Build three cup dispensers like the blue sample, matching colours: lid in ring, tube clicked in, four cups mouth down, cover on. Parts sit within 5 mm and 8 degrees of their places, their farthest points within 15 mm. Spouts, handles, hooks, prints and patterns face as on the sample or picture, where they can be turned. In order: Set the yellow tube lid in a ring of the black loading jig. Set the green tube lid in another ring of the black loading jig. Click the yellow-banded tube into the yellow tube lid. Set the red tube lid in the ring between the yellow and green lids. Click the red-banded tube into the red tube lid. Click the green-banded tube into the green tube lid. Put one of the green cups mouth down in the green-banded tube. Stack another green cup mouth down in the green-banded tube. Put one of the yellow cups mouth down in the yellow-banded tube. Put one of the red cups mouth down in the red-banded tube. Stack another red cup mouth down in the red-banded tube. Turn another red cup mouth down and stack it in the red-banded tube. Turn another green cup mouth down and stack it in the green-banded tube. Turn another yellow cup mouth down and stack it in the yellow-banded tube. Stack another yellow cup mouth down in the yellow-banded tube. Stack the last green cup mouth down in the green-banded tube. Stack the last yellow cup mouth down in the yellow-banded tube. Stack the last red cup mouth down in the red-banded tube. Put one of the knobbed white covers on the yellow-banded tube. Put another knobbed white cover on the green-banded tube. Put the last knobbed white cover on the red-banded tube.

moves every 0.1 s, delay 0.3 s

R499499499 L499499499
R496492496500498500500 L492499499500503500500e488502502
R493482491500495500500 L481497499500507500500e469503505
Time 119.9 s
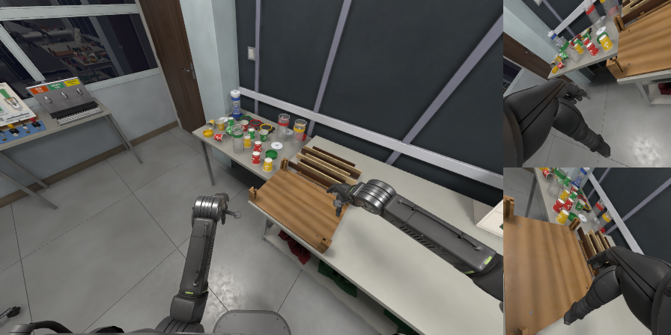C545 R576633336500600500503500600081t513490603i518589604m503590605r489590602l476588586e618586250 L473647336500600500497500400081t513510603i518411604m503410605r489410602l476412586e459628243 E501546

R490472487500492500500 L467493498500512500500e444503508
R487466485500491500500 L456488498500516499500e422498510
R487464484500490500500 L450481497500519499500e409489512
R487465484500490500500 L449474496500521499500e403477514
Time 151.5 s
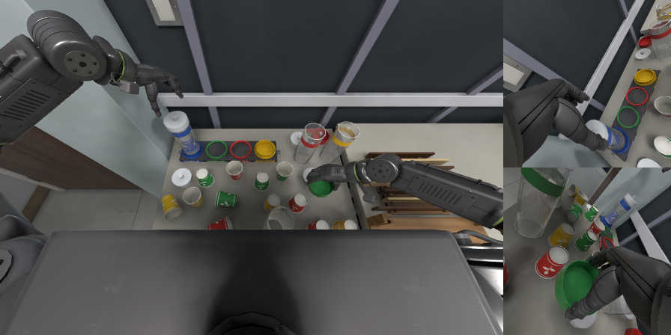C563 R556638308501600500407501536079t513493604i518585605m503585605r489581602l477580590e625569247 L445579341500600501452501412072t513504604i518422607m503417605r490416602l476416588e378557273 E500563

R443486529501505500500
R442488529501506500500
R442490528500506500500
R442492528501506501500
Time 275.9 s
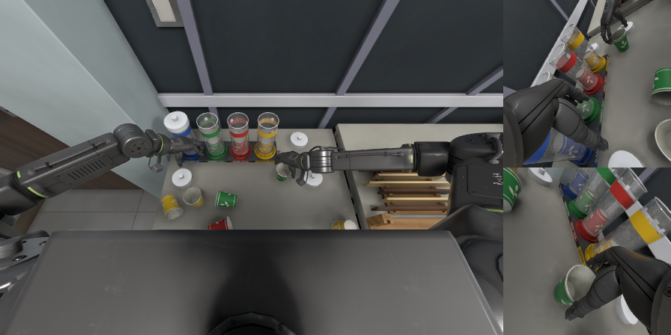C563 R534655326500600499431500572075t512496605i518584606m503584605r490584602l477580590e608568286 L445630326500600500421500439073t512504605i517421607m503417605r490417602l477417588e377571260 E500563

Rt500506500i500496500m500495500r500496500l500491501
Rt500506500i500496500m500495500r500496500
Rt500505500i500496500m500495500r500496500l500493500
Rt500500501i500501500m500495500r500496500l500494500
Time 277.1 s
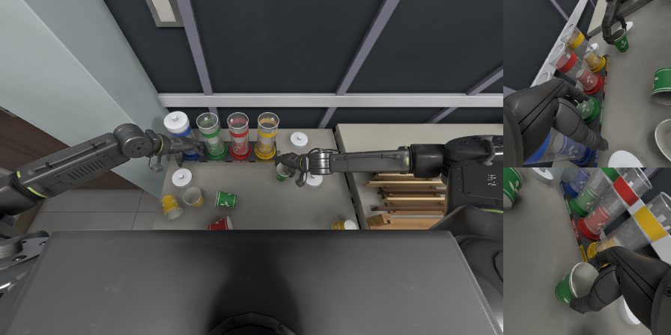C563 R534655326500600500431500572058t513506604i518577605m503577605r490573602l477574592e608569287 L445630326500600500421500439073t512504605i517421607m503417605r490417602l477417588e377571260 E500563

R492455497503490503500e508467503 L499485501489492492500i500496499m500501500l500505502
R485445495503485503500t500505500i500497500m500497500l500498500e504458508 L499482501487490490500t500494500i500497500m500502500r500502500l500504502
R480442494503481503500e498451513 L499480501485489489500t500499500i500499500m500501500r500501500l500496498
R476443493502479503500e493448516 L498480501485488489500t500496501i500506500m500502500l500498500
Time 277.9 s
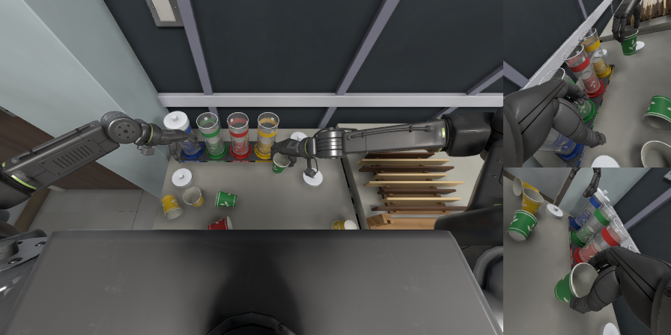C563 R525627324494600504413492549056t513507604i518576605m503575605r490573602l477572592e609547290 L445621327521595477434496425062t513497605i518421606m503423605r490422602l477418589e376568261 E500563

R472464494503481511500e458439517 L512485502485488488500t500501500i500502500m500499500
R473471495502482512500t500506500i500497501m500496500e464457513 L512487502485488489500
R473479495501484514500 L511490502485488489500m500499500
R474488492500484516500 L510492502485488489500
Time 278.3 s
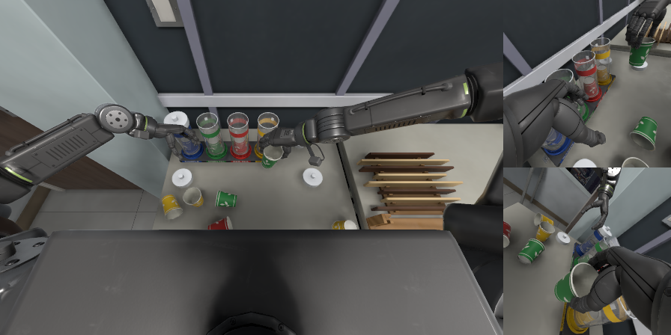C563 R515612321483598505405483525056t513507604i518575605m503575606r490573602l477572592e599526296 L449614327538585463445489417060t513495605i518421606m503423605r490422602l477421590e377569263 E500563

R476494494500486518500 L510493501485488489500
R477498497501488519500e500533511 L508495501485488489500
R479499499501490520500e507542508 L507497501485488489500
R482500500502492521500e509548505 L506498501485488488500
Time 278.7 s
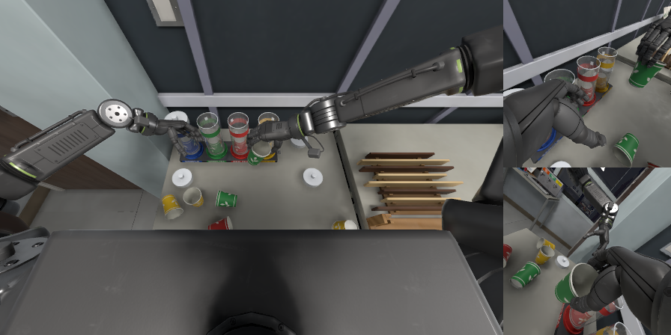C563 R503606320462593501408462505055t513508604i518575606m503574606r490573602l477572592e592523300 L453610328556569455456478413063t512499605i518423605m503423605r490422602l477421590e378570264 E500563

R485500502502494522500e511551501 L506499500485488488500
R488501503502496522500e508549500 L506500500485488489500
R490501505503498522500e504546499 L505501500484488489500
R492501506503499522500 L505502500484488489500
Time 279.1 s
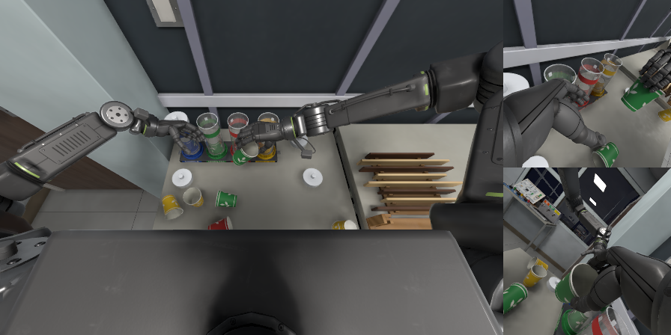C563 R497606320443582498418443496054t513508604i518575606m503574606r490573602l477572592e595538302 L455610328570554453464469412063t512499605i518423605m503423605r490422602l477421590e379572264 E500563

R494501508503501523500 L505504500485488489500
R495501509503502523500 L504504500485487489500
R497501510503503523500 L504505500485487489500
R498502510504503522500 L504506499485488488500
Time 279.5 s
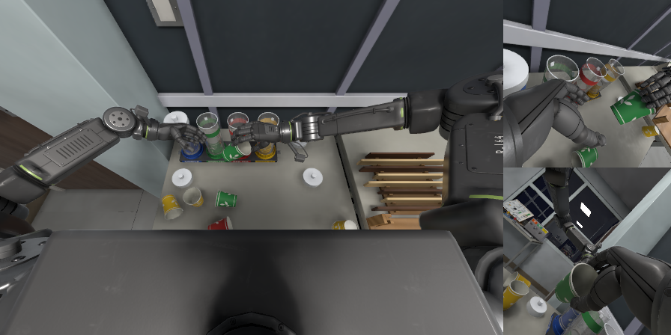C563 R492605323421562499439421492054t513508604i518575606m503574606r490572602l477572592e596553301 L458610329584532456473455415063t512499605i518423605m503423605r490422602l477421590e379574263 E500563

R499503509504502521500 L505507499485488488500
R499504507505500520500 L505508499485488488500
R500505504505497517500 L505507499485488489500
R500505501505495513500 L506505498485488489500
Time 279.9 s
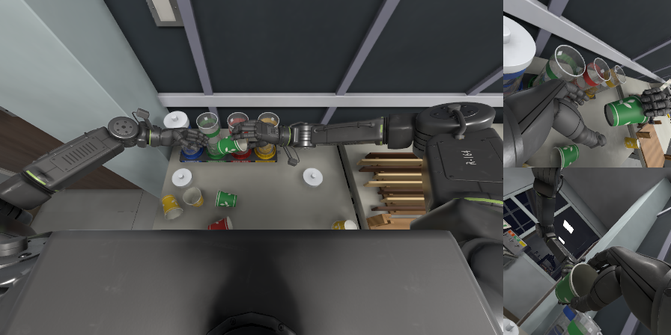C563 R491605327409542503458410490054t513508604i518575606m503574606r490572602l477572592e593566300 L459611329592514464477444420063t512499605i518423605m503423605r490422602l477421590e379576261 E500563

R500503500503496508500 L508502497485488489500
R500502499 L509500497485488489500
L510499497485488489500
L509499497485488489500
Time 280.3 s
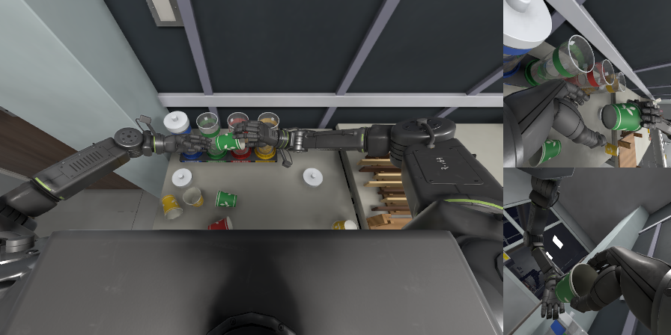C563 R491606328403525501475405484054t513508604i518575606m503574606r490572602l477572592e588574301 L461613329597496477480433428063t512499605i518423605m503423605r490422602l477421590e380579258 E500563

L509498497487490490500
R501499499 L507499498490492492500
L505499498494495496500
hold
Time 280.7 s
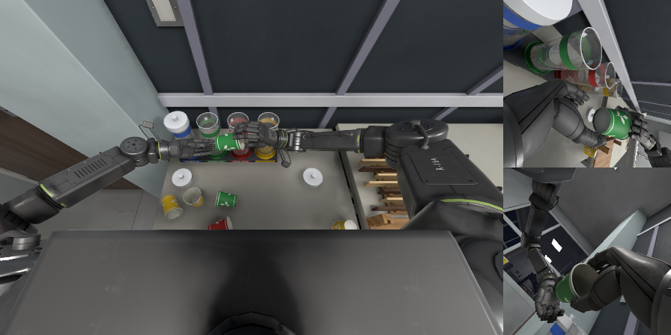C563 R491607328403524501476404483054t513508604i518575606m503574606r490572602l477572592e587575301 L465612329598479495480423440063t512499605i518423605m503423605r490422602l477421590e380580256 E500563

hold
hold
L509498498500498497500
L517497498500497495500
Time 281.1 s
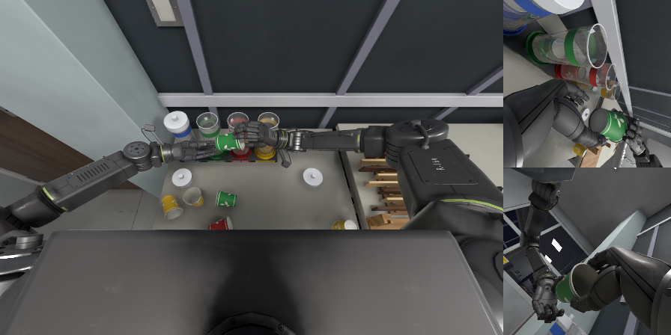C563 R491607328403524501476404483054t513508604i518575606m503574606r490572602l477572592e587574301 L465612329597476499480421442063t512499605i518423605m503423605r490422602l477421590e380581255 E500563

L524495498
L524494499t500499500i500502500m500503500r500503500l500502501
L518494499t500497500i500505500m500505500r500505500l500505501
L510496499m500505500
L504498499500499500500t500497500i500505500m500505500r500505500l500506500
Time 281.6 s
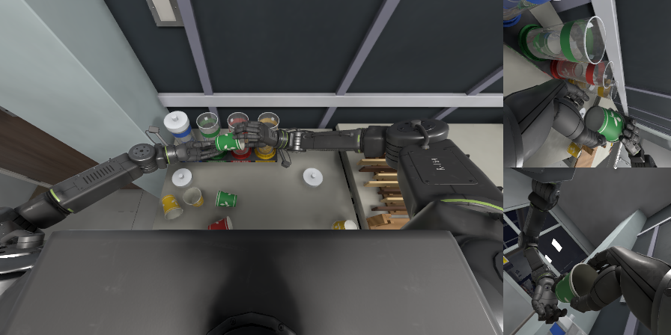C563 R491607328403524501476404483054t513508604i518575606m503574606r490572602l477572592e587574301 L472610329596472501478422442063t512499605i518423605m503423605r490423602l477422591e382584257 E500563

Rt499505500i500498500 Lt500497500i500505500m500505500r500505500l500505500
Lt500497500i500505500m500505500r500505500l500506500
Lt500497500i500505500m500505500r500505500l500506500
Lt500497500i500505500m500505500r500505500l500506500
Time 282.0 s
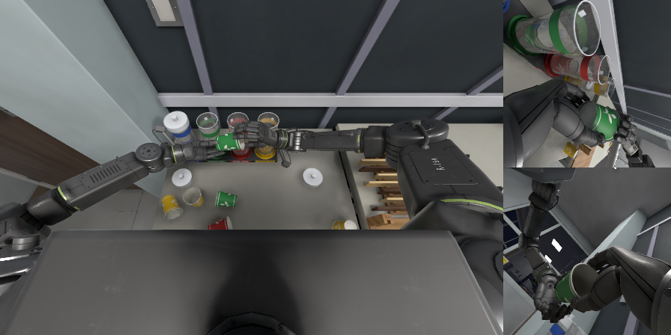C563 R491607328403524501476404483054t512508604i518575606m503574606r490572602l477572592e587574301 L474610329596472502478422442053t512495605i517430605m503429605r490429602l477430592e382584258 E500563

Lt500497500i500505500m500505500r500505500l500506500
Lt500496500i500505500m500502500r500505500l500506500
Lt500496500i500501500m500499500r500505500l500505500
Lt500499500i500501500m500501500r500505500l500501500
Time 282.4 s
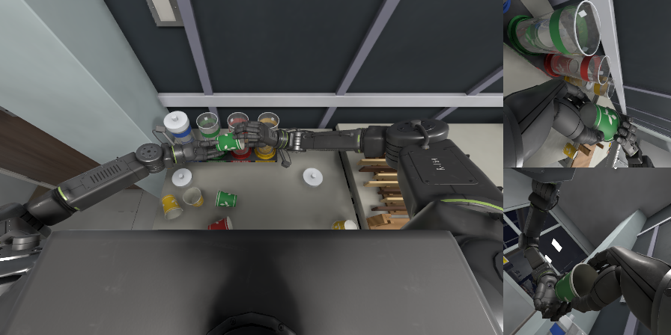C563 R491607328403524501476404483054t512508604i518575606m503574606r490573602l477572592e587574301 L474610329596472502478422442045t512492605i517434605m503434605r490434602l477436592e382584258 E500563

Lt500496499i500503499m500503499
Li500504499
Rt500503500m500498500 Lt500495499i500505499m500504499r500502500l500501500
Rt500501500i500499500m500499500 Lt500495500
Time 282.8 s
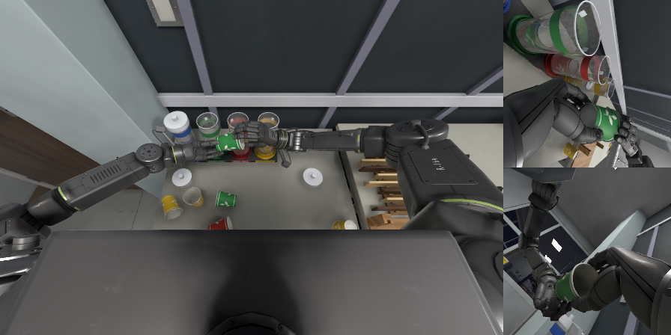C563 R491607328403524501476404483054t512508604i518575606m503575606r490573602l477572592e587574301 L474610329596472502478422442043t513491605i517435606m503435605r490440602l477441592e382584258 E500563

R502499499t500499500i500501500m500501500 Li500504500
Rt500499500i500502500m500501500r500502500l500502500
R503499499t500498500i500502500m500502500r500503500
Rt500497500i500503500m500502500r500503500
R504499499t500492500i500506500m500506500r500506500l500504499
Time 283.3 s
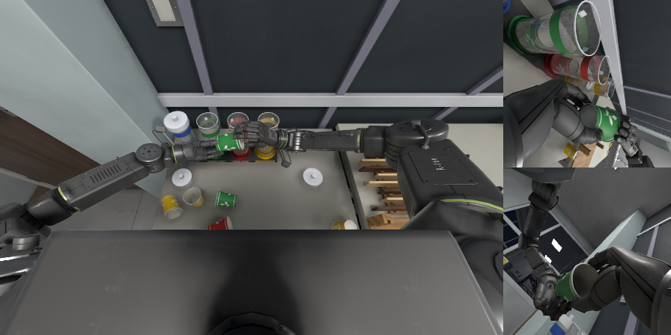C563 R491607328403524501476404483056t512507604i518576606m503576606r490573602l477572592e588574301 L474610329596472502478422442041t513491604i518437605m503436605r490442602l477441592e382584258 E500563

R510497499500501498500t500487500i500509500m500510500r500510500l500510496
R516495498499502496500i500508499r500510500e515487496
R515494498496505491500t501493499m500504499
R510494498494508487500i500501500
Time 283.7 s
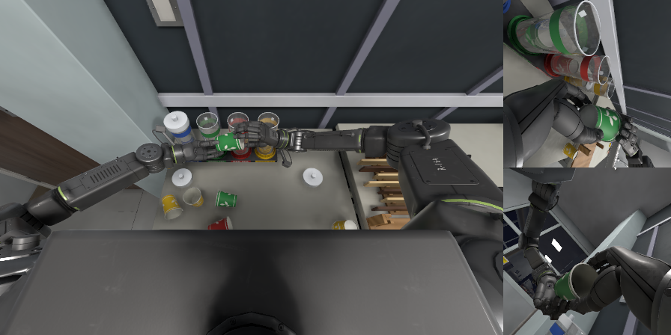C563 R492606328403524501476404484066t512502605i518581606m503580606r490578603l476576591e589574300 L474610329596472502478422442041t513491605i518438605m503437605r490442602l477441592e382584258 E500563

R505495498492510483500i500499501
R503496498492510482500
R503496498492510482500
R503496499492510482500
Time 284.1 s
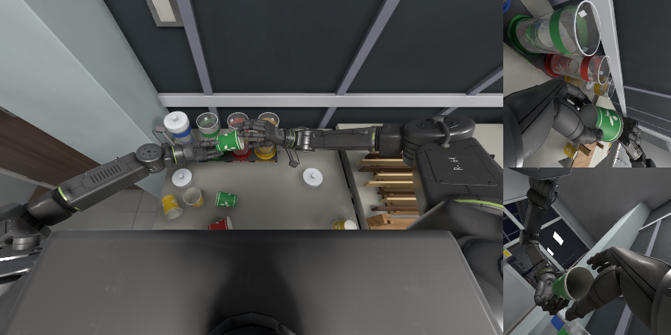C563 R496605328407536506464407490081t512493604i518587605m503586605r489586603l476583588e596567298 L474610329596472502478422442041t513491605i518438605m503437605r490442602l477441592e382584258 E500563

R503496498492511482500
R504493495492510482500t500503500i500497500m500497500r500498500l500504498
R507482483493508486500t500507502i500497501m500498501r500497500l500501500
R510470470493505491500t500502500i500498500m500498500r500499500l500504498 L500499499501501501500
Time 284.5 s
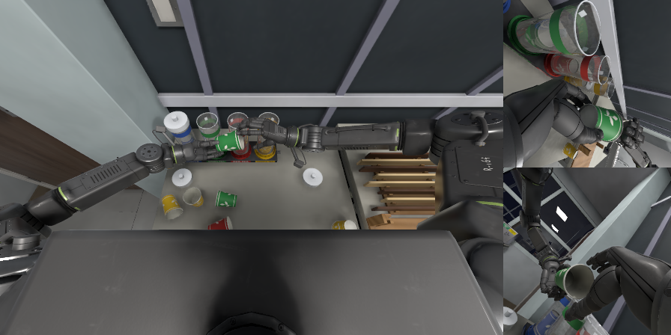C563 R497605328418556512444417505081t513493604i518586605m503586605r489586603l476584588e603561294 L474610329596472502478422442041t513491605i518438605m503437605r490442602l477441592e382584258 E500563

R514462461493504493500m500499500r500499500l500497502 L497496502502502504500e496489508
R516463460492504492500t500499500 L494493506503503509500e493480513
R515478472492506489500t500499500 L491489510505504514500
R514495488491507486500 L492486513506505518500
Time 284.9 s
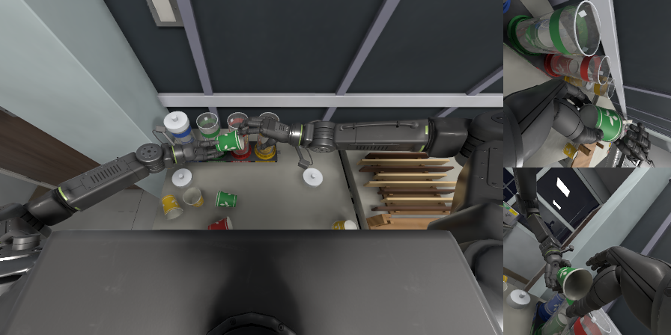C563 R500599322430570513433428518074t513497605i518583606m503584605r490584603l476587587e612556286 L474610329596473501479422441041t513491605i518438605m503437605r490442602l477441592e382583258 E500563

R516511503491509483500e504498493 L492484515507505520500
R521520514492509482500e501495498 L493483516507506521500
R530526521493509482500 L493482515507506521500
R540529525494508483500 L493482514507506521500
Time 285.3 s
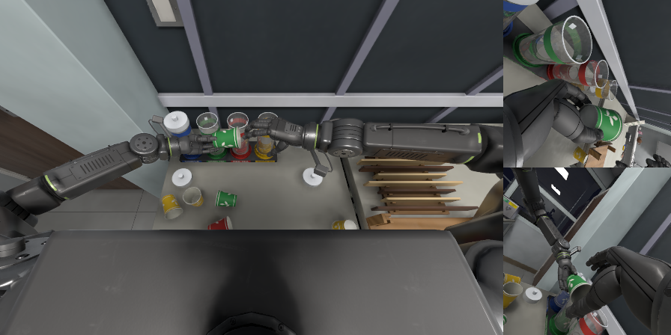C563 R506592314441580511425441531075t513495605i518583605m503583605r490584602l476583588e617554279 L472607333599489495488423437041t513491605i518438605m503437605r490442602l477441592e379573265 E500563

R547529526495508484500 L493482513507505521500
R551528527496507486500 L493483513507505521500
R552527527497506488500 L493483512508506520500
R553526527498505490500 L493483513508506520500
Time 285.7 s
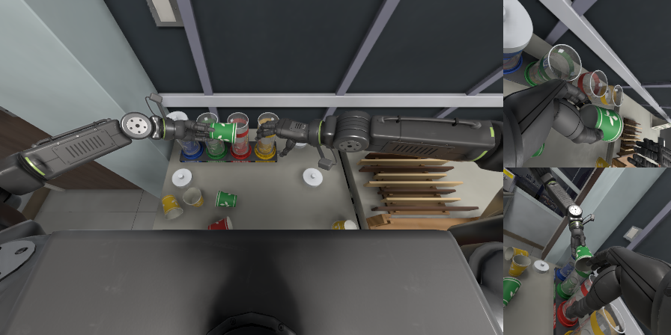C563 R518602321461591508419461543075t513495604i518583605m503583605r490584602l476583588e619549277 L469602338598515488503427431041t513491605i518438605m503437605r490442602l477441592e379565270 E500563

R552527527498505490500 L493484513508506520500
R551529526498506489500 L493485514507506520500
R547533524497507486500 L494486515507506520500
R541536521495508484500e493501513 L494487516508506521500
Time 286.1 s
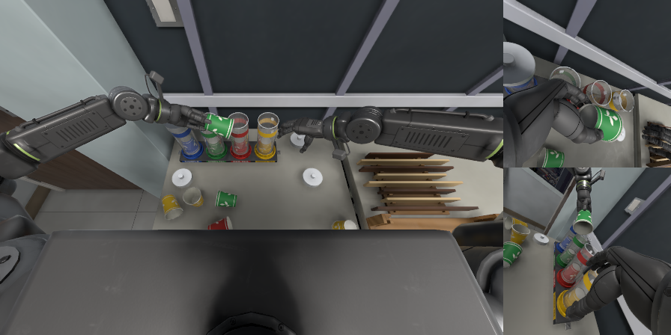C563 R538613332476597507418476551075t513495604i518583605m503583605r490584602l476583588e621549273 L466596344589543484516438423041t513491605i518438605m503437605r490442602l477441592e380561275 E500563

R528534515495508485500e490496519 L494487518508505521500t500494500r500501499
R516528509496507487500e489497519 L494487518508505520500m501501501e512486521
R506517504498505491500 L494488519508505520500
L494489518508506520500
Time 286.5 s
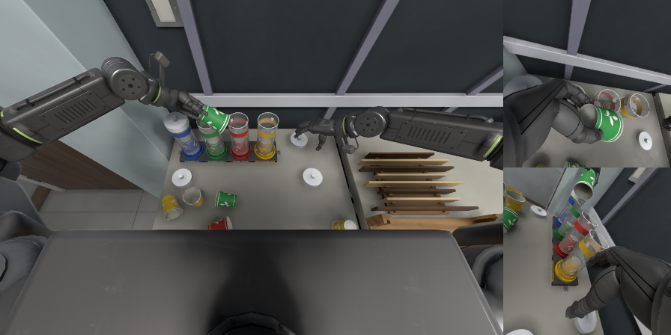C563 R552624339490599503419490558075t513495604i518583605m503583605r490584602l476583588e619550276 L463593349576562483523449418041t513491605i518438605m503437605r490442602l477441592e383558282 E500563

L495491517508506520500
L497493514508506520500m500502499r500499500
L499498509508506521500e513487516
L501504504507506521500e513484515
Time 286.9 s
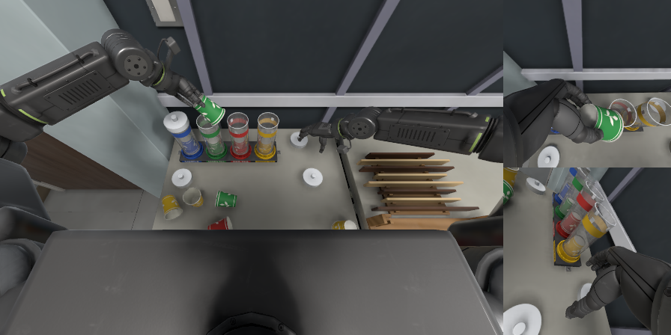C563 R556630340500600500422500563075t513495604i518583605m503583605r490584602l476583588e617549278 L461590356558580485528463412041t513490605i518438605m504436606r490442602l477441592e388553288 E500563

L502507501507505521500e511481513
L502508499508505520500e511482511
L502509498508505520500e513483512
L502509497507506520500e514482512
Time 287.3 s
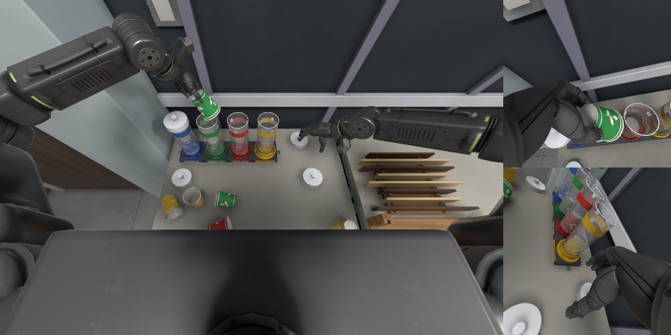C563 R555630341500600501422500563075t513495604i518583605m503583605r490584602l476583588e617549278 L460590359535593489529479407041t513490605i518438605m504436606r490441602l477441592e392548293 E500563

L503508498506505517500e515483512
L502506498505504514500e512484509
Le509488506
L500501499502501504500
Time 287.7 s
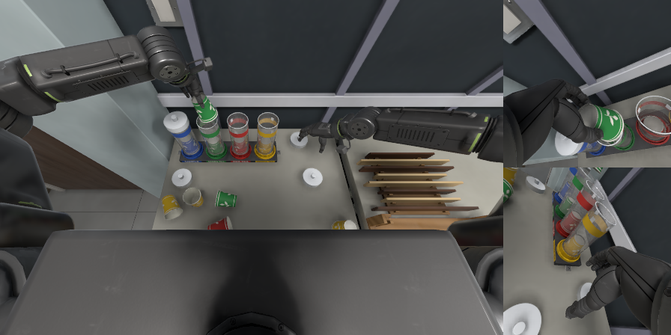C563 R555630341500600501422500563075t513495604i518583605m503583605r490584602l476583588e617549279 L460593359511599497526494404041t513490605i518438605m504436606r490441602l477441592e397542297 E500563

L499500499
hold
hold
hold
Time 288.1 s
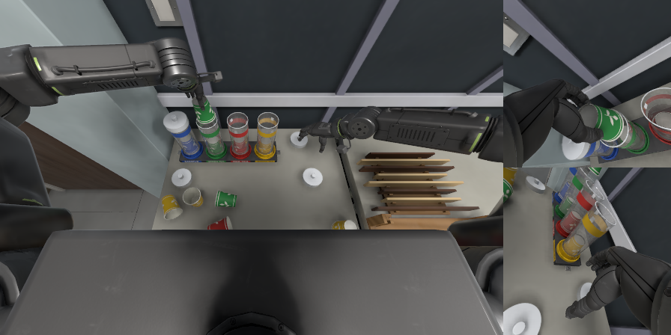C563 R555630341500600501422500563075t513495604i518583605m503583605r490584602l476583588e617549278 L460595359501600501524501403041t513490605i518438605m504436606r490441602l477441592e399538299 E500563

hold
R499500498 L499500499
L498500499
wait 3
L500502500496500502500
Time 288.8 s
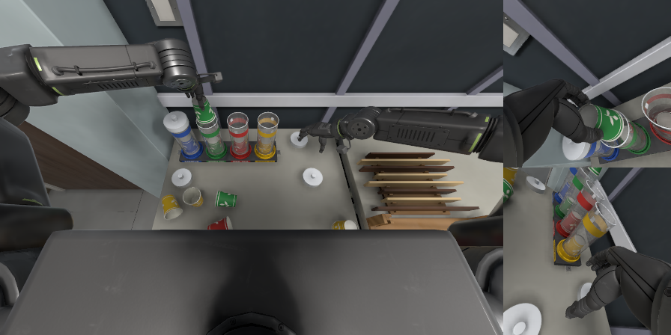C563 R555630340500600501422500563075t513495604i518583605m503583605r490584602l476583588e617549278 L459595359501600501524501403041t513490605i518438605m504436606r490441602l477441592e399539299 E500563

L501505501494500503500e511495508
L501513501494500503500e513493509
L501520501496500502500e512493508
L500528500t501494500e512497508
L499532499t501496500i500502500e509505507
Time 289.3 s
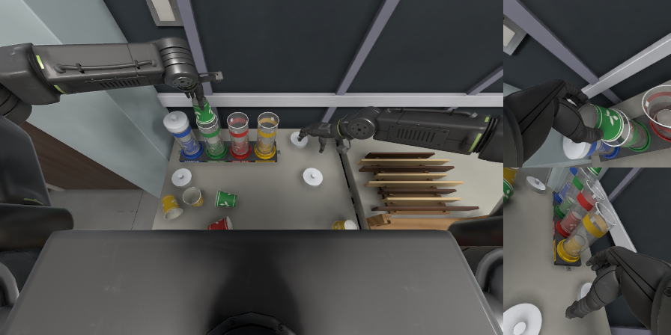C563 R555630340500600501422500563075t513495604i518583605m503583605r490584602l476583588e617549279 L460596360499600496524497403041t513490605i518438605m504436606r490441602l477441592e401537300 E500563

L499533498t500499500i500501500m500501500
L499530498t500501500i500499500m500499500l500499500
L500519499t499501500i500499500m500498500r500498500l500498500
L500509499t500502500i500498500m500498500r500497500l500497500
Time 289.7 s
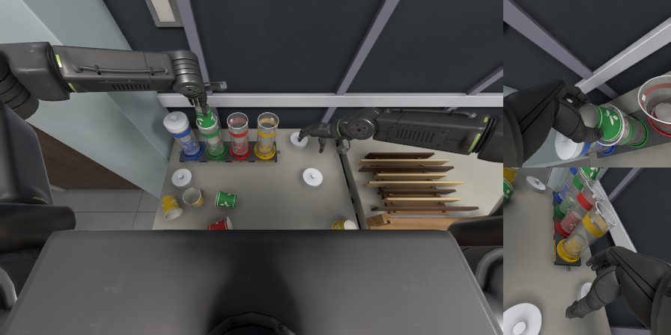C563 R555630340500600501422500563075t513495604i518583605m503583605r490584602l476583588e617549279 L460607360497600494524494403041t513490605i518437606m504436606r490441602l477441592e404538302 E500563

Lt500503500i500497500m500497500r500496500l500497500
R499499498 Lt500505500i500493500m500493500r500492500l500493500
Lt500509500i500488500m500489500r500485500l500486500
Lt500505500r500486500l500486499
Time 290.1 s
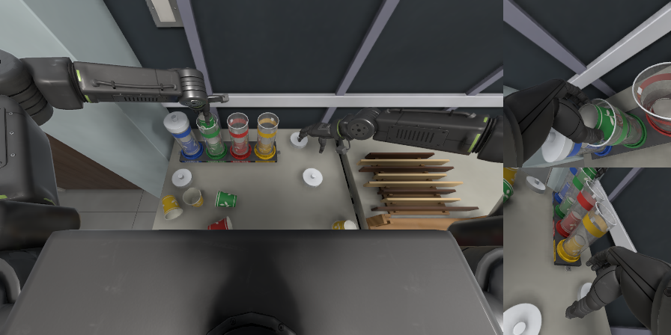C563 R555631340500600501422500563075t513495604i518583605m503583605r490584602l476583588e617549278 L460613360497600494524494403046t513493605i518435606m504434606r490438602l477438592e404541303 E500563

Ll501491499
Ll500496499
Lt500499500l500498499
R498499498t500497500i500503500m500503500r500502500l500502499 L498498498
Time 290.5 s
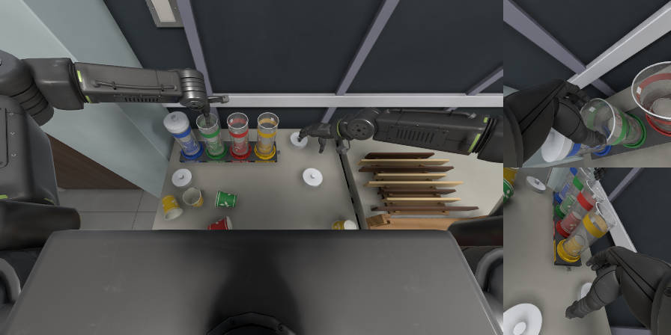C563 R555631340500600501422500563075t513495604i518583605m503583605r490584602l476583588e617549278 L460613360497600494524494403063t513500605i518424606m504423606r490424602l477424591e404541303 E500563

R490494493500498500500r500503500 L494489495
R479490487500496500500l500502499 L488480491501499500500t500504500i500496500m500496500r500496500l500494498
R464490479500496500500 L474474482502499500500t500506500i500494500m500494500r500494500
R452495472500497500500 L462474474502498499500e464488468
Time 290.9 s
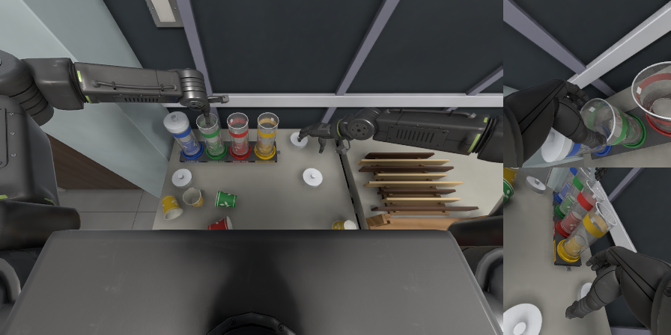C563 R554630340500600501422500562080t513493604i518586605m503585605r490586603l476584588e617549278 L459612359497600494524494403063t513499605i518423606m504423606r490423602l477424591e404541303 E500563

R445500468500498499500 L452476470502498499500l499496498e457492458
R443502468500498499500 L449477470502498499500e458494453
R443503468500498500500 L447478472502498499500e459499448
R444503469500497500500 L449479474502498499500
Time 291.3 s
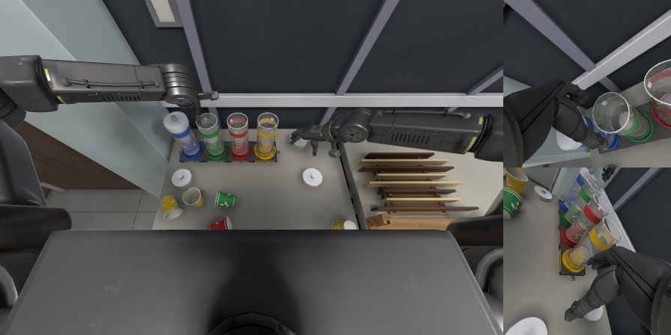C563 R540628332501600501419500559081t513492604i518586605m503586605r489587603l476585587e615551282 L448603353498600496526497403075t513505605i518417606m504417606r490417602l477419589e392537293 E500563

R444504469500496500500 L455484477
R443505469500495500500 L464489482501498500500
R443506471500494501500 L478495489
R442507473500494501500e456524528
